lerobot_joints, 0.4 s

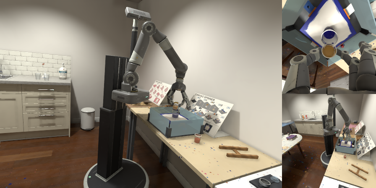R joints -32 8 1 130 -24 50 18, 397 177 211, 5 -12 -99, 98 18 3, 35, tips 0 -31 175, 30 100 174, 0 28 178, -30 94 176. Torso joints 811. Base. Camera 797 -1028 516, -51 83 -20, 84 54 10
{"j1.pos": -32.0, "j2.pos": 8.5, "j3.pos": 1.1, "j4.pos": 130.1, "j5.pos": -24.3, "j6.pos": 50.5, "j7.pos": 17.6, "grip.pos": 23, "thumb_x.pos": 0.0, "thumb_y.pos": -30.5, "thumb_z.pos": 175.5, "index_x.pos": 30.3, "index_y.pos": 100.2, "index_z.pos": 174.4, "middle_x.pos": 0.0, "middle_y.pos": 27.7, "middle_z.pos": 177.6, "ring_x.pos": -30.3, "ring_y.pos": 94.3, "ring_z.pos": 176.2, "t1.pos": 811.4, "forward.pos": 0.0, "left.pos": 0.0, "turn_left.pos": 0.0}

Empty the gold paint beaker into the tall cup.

{"j1.pos": -42.0, "j2.pos": 15.9, "j3.pos": 1.5, "j4.pos": 124.5, "j5.pos": -43.8, "j6.pos": 64.7, "j7.pos": 32.9, "grip.pos": 13, "thumb_x.pos": 0.0, "thumb_y.pos": -16.3, "thumb_z.pos": 171.7, "index_x.pos": 30.3, "index_y.pos": 99.9, "index_z.pos": 174.6, "middle_x.pos": 0.0, "middle_y.pos": 6.4, "middle_z.pos": 169.9, "ring_x.pos": -30.3, "ring_y.pos": 94.1, "ring_z.pos": 176.3, "t1.pos": 811.4, "forward.pos": 0.2, "left.pos": 0.0, "turn_left.pos": 0.0}
